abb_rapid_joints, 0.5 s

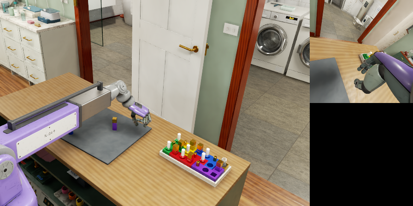R joints -22 84 174 -35 -68 69, 750 190 113, 0 0 -100, 78 -62 0, 24, tips 15 28 122, 24 67 123, 6 67 123, -8 31 79, -18 32 70. Torso joints 702. Base. Camera 9 -794 982, 55 66 -52, 78 -62 5
MoveAbsJ [-22.3,84.0,174.2,-34.7,-67.9,69.4], vmax, fine, tool0;
g_MoveTo 24.1;
Set_thumb [15.3,27.8,122.2];
Set_index [23.5,66.7,123.0];
Set_middle [6.0,67.2,122.7];
Set_ring [-8.3,31.2,78.6];
Set_little [-17.8,32.4,70.3];
Set_torso [702.1];
Set_base [0.0,0.0,0.0];

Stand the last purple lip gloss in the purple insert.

MoveAbsJ [-32.9,84.2,189.9,-36.4,-74.9,79.5], vmax, fine, tool0;
g_MoveTo 24.2;
Set_thumb [15.3,27.5,122.2];
Set_index [23.5,66.9,123.0];
Set_middle [5.9,67.2,122.7];
Set_ring [-8.3,30.9,77.6];
Set_little [-17.6,32.6,71.0];
Set_base [0.0,-0.1,0.0];
